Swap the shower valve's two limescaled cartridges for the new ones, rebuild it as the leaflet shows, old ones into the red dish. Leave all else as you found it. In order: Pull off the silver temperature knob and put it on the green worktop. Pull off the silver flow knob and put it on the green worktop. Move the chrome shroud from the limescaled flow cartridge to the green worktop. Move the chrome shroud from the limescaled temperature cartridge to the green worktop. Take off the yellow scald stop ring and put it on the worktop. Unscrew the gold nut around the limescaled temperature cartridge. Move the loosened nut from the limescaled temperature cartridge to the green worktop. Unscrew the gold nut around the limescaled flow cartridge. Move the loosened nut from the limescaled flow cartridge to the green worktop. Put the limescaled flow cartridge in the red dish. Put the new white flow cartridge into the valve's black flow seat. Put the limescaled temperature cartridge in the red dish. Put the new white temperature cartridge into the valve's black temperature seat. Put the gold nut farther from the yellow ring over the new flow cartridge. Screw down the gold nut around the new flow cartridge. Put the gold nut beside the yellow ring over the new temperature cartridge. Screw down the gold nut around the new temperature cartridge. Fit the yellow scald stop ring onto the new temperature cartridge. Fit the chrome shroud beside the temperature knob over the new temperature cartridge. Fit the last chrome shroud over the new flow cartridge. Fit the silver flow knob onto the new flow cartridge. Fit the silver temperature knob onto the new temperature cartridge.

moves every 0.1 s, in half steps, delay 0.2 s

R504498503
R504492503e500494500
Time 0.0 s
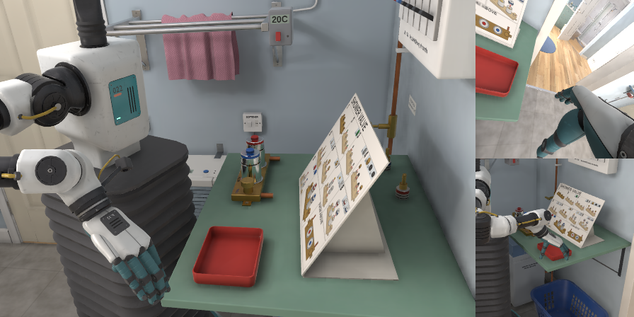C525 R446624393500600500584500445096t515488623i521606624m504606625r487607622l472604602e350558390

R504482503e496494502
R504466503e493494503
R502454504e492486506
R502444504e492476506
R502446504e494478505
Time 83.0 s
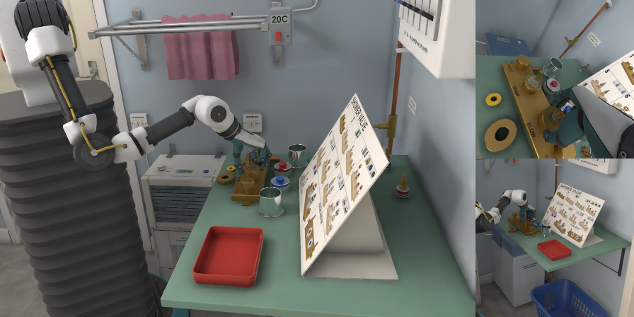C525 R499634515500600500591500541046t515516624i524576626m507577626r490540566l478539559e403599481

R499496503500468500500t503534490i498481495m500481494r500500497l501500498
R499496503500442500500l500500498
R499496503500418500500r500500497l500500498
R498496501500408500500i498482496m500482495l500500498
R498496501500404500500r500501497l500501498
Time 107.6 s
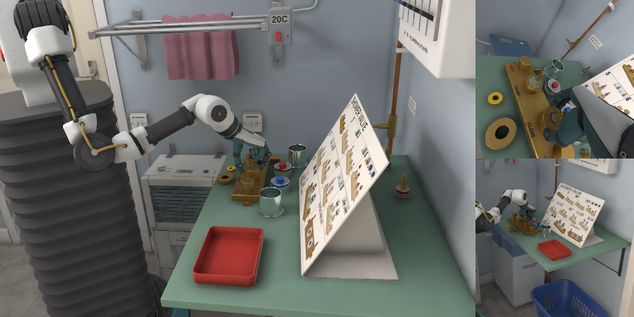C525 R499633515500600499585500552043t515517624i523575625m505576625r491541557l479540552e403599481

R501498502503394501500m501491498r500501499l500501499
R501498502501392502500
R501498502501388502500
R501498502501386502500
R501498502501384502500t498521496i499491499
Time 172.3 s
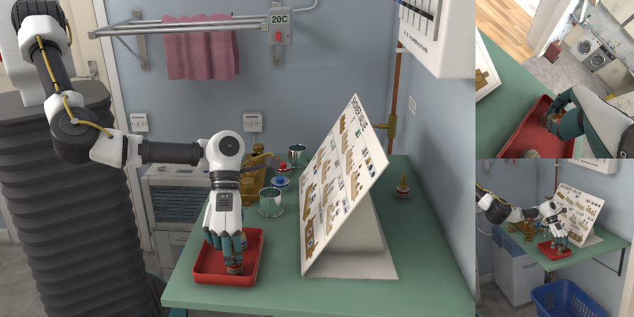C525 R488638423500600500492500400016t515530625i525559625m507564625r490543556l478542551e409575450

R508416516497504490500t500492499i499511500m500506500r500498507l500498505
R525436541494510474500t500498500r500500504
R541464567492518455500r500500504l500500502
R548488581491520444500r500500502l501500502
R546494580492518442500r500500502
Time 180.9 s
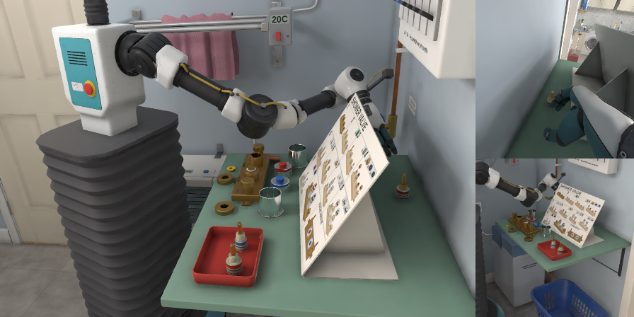C525 R598624511547587486476497403042t514518625i524576625m507575625r490540566l478539560e505594516

R501502424505516506500
R498502436504512505500
R497498462504508503500
R494496483
hold
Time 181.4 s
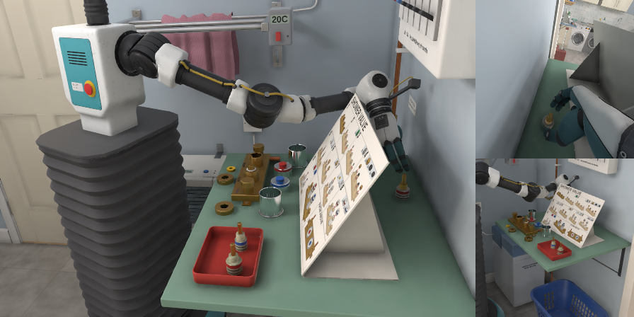C525 R599626491538591484462499407042t514518625i524576625m507575625r490540566l478539560e509587517

R494496501
hold
hold
hold
hold
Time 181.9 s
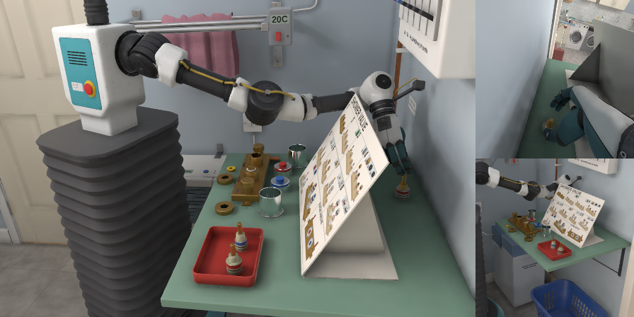C525 R599626488537591484461500408042t514518625i524576625m507575625r490540566l478539560e509586517

R491496500
R489494501
R491494500
hold
hold
R493512499t501506500i500496501m500496501
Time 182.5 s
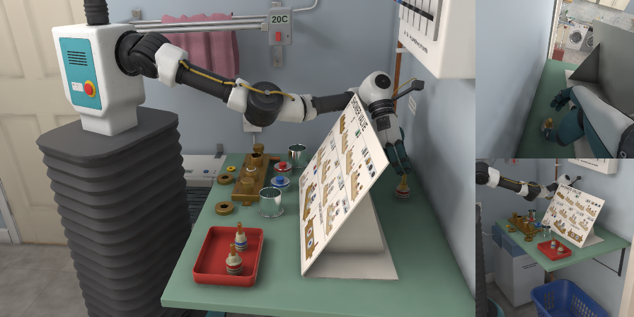C525 R599625489537591484461500408042t514518625i524576625m507575625r490540566l478539560e509586516

R493530499
R492546497500498500500t500506500i500495500m500495500
R494550496t500505500i500493500m500494500
R494540496t500505500i500493500m500494500
R494526501t500505500i499494500m500494500
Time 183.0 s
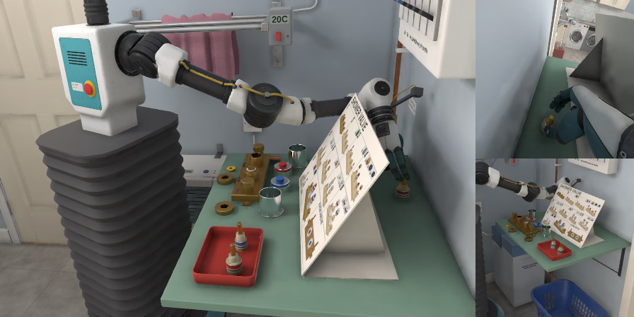C525 R599631488537591484461500408033t515523625i524571626m507571626r490540566l478539560e509588518

R494510501t500505500i499493500m500494500
Rt500505500i500494500m500494500
R493496499t500500499i500494500m500499500
Ri500493500
Rt500506499i500497499m499495498
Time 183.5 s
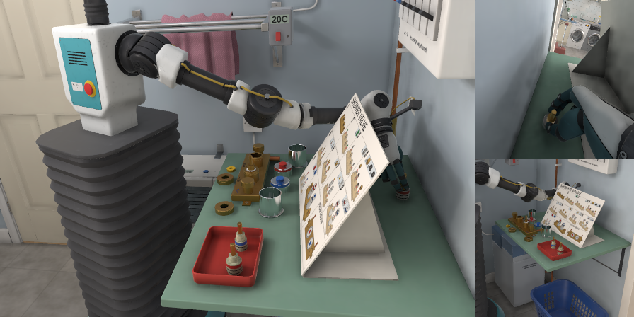C525 R599638488537591484461500408018t515529625i524561626m507564626r490540566l478539560e509589522

Rt501516496i499495497m499492497r500500498l501500498
Rt502520495i498494497m499490497r500500497
Rm500490496r500500497l501501497
Rt501517495r500500497
R494496501t501517495i499491497m500488495r500500497l501500497
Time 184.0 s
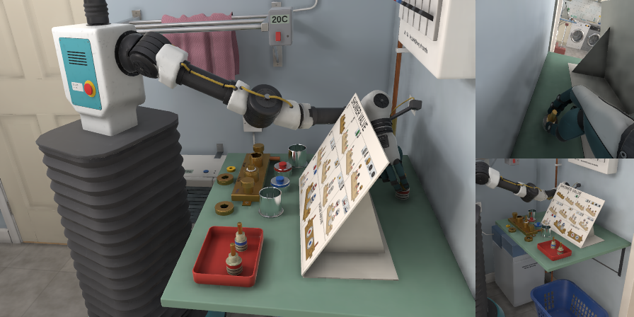C525 R599638488537591484461500408015t515530624i524558625m506563626r490540564l479539558e509590521

R494488501m499488495r500500497l500500498
R494478505t501518495r500500497l500500498
R495466522499494498500t502519494i498490496r500501497l500500498
R494458543496488497500l500501498
R493458563494482496500t503519493r500501498l500501498
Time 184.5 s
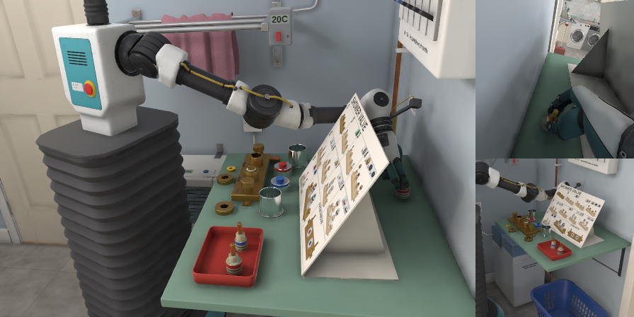C525 R598637488537591484461500408012t515532624i524558626m506559625r490540560l479540554e508589520

R494462574494480496500t503521492i497489496m499491496r500501498
R494470579494478496500l500501499
R492472580493478495500r500501499l500501499
R487478579493478495500i498488495
R483478579495478494500
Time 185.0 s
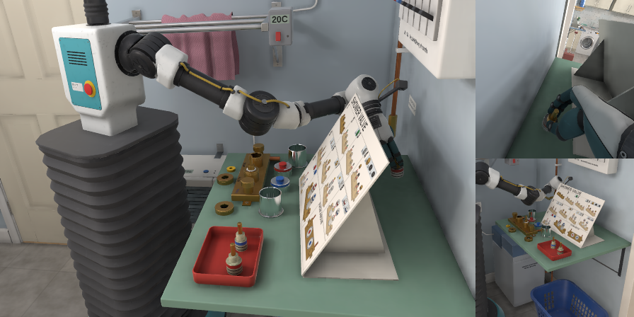C525 R598628504542590486475496403011t515533624i524559626m506560625r490541557l478541552e506593516

R476478578496476491500m500491496r499501499
R470480577497474490500
R462484574499474489500
R454484571501474488500
R447486566503472488500
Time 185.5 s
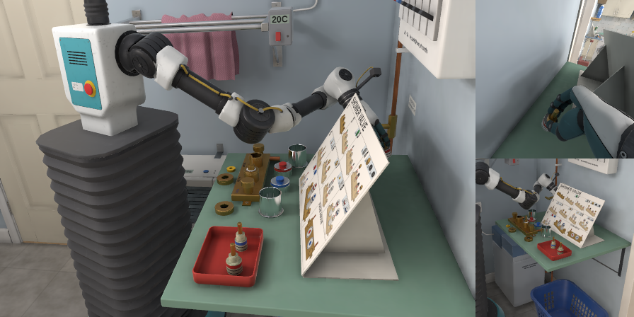C525 R595624524550586491495492400011t515533624i524558625m506560625r490543556l478542551e502599516

R444484558506472488500
R440486556506472490500
R439484557507472492500
R439484558507470492500
R442482559507470492500
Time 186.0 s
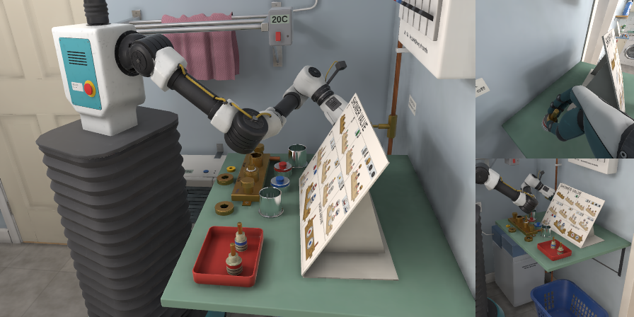C525 R583620541559580506518494402011t515533624i524558625m506560625r490543556l478542551e496601506

R451482555506472495500
R464484549505476496500
R479488530
R491496513502494499500
hold
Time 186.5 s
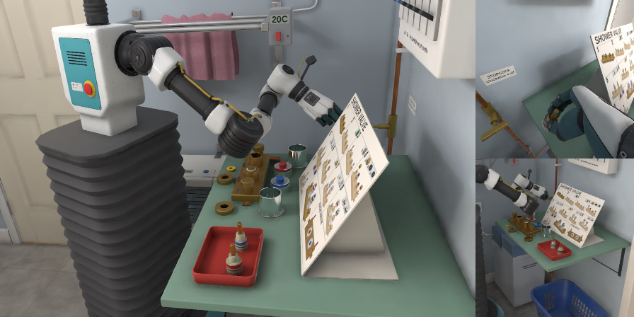C525 R570617556560576525541497409011t515533624i524558625m506560625r490543556l478542551e493601499

hold
hold
hold
hold
R502496504
hold
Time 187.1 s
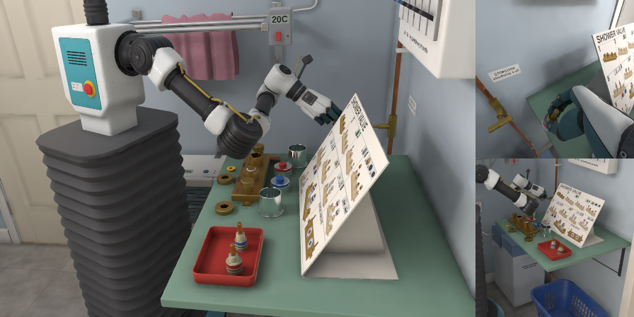C525 R569617557560575527543497410011t515533624i524558625m506560625r490543556l478542551e492601499

hold
hold
Rt504521493i497487495
B497505496
B490515488
B484526479
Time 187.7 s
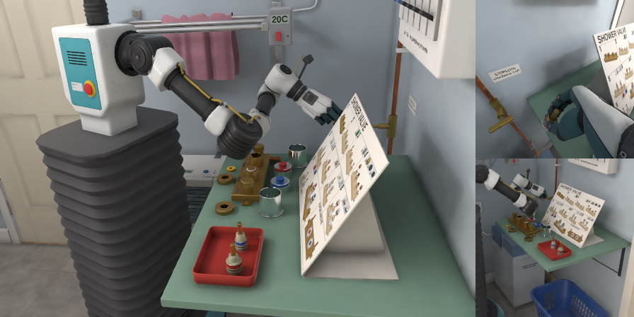C525 R569617557560575527543497410011t515533624i524558625m506560625r490543556l478542551e492602500

R485488501 B479535471
B475541467
B474544465
B476541467
B478535471
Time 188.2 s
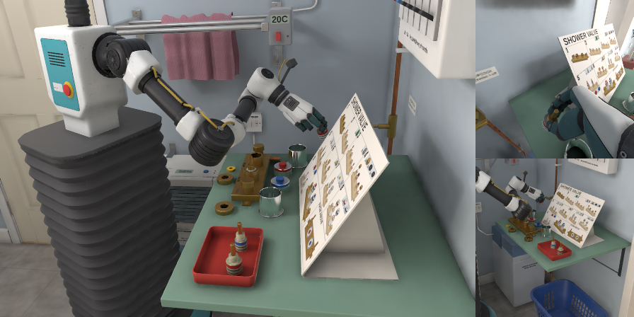C525 R551616544562575521536497407011t515532624i524558625m506559625r490543556l478542551e469602493

B483526479
B490516487
B497505492
B498498486
B496495472
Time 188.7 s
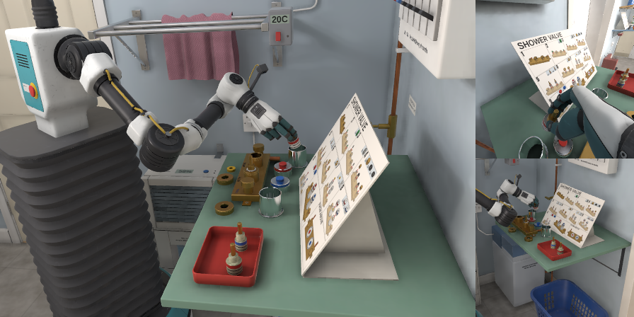C525 R529616530564575516527497404011t515532624i524558625m506559625r490543556l478542551e444602487

B492493456
B490491443
B489490436
Rt502521493m500493497 B488490434
B489490438
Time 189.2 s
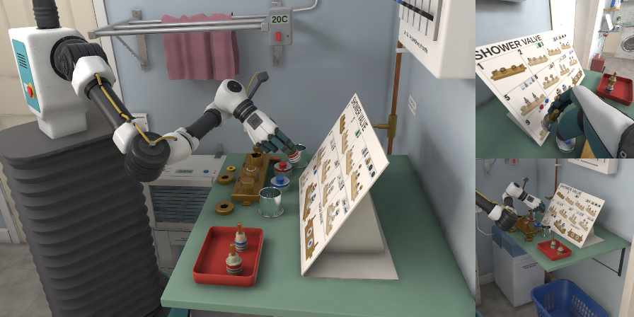C525 R525617504565576507514497401011t515532624i524558625m506559625r490543556l478542551e433602472

B491491446
B493494460
B496496476
hold
hold
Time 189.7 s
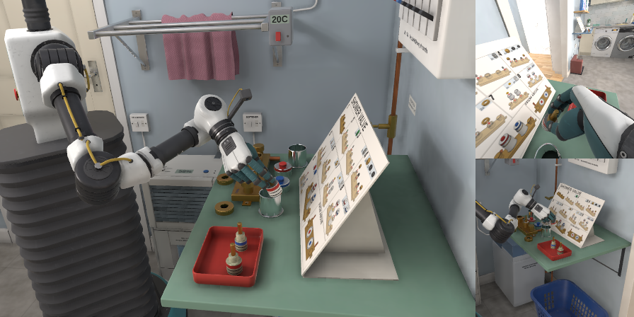C525 R508617463565575494493498400011t515532624i524558625m506559625r490543556l478542551e412602452

hold
hold
hold
hold
hold
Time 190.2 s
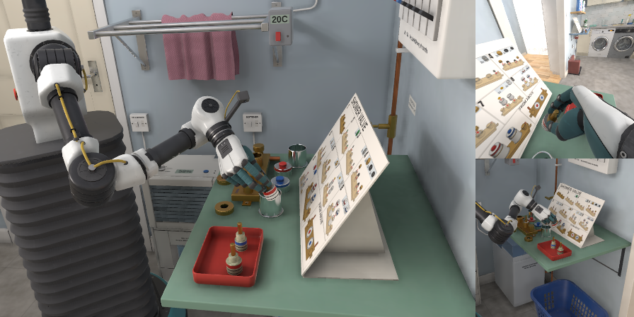C525 R507617461565575492491497400011t515532624i524558625m506559625r490543556l478542551e411602450

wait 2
R499498503
Re495500504
Re492500511
R499496503e490498516
Re487498520
